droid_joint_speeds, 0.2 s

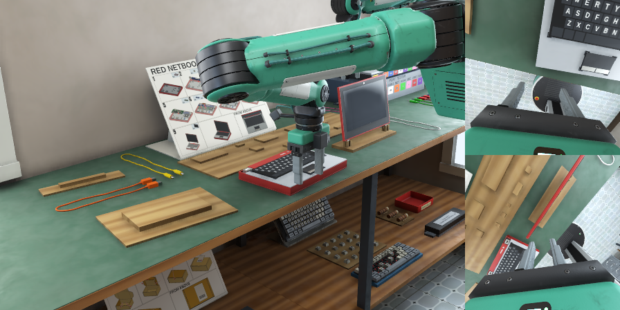R joints 98 32 -97 110 -83 89 121, 514 -105 237, -5 -7 -100, -69 -72 8, 31. L joints 80 61 -110 134 66 -74 81, 369 253 63, -1 0 -100, 6 -100 0, 74. Torso joints 670. Base. Camera -464 1255 582, 70 -63 -34, -68 -74 -3

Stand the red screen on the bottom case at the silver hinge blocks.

[0.05, 0.49, -0.09, -0.11, 0.17, 0.03, 0.68, 0.72, -0.02, -0.01, -0.01, -0.01, -0.02, 0.02, 0.00, 0.33, 0.011, 0.000, 0.000, 0.00]
